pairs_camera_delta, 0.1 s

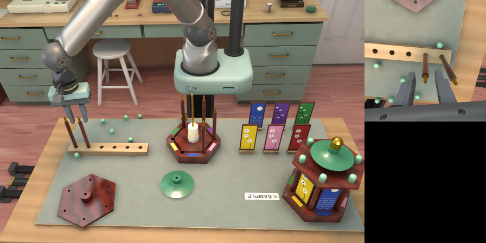R -328 -9 1003, 4 74 67, -99 12 -7, 30. Camera 820, -4 -74 -67

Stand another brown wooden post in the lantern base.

position x=+1 y=+15 z=+14
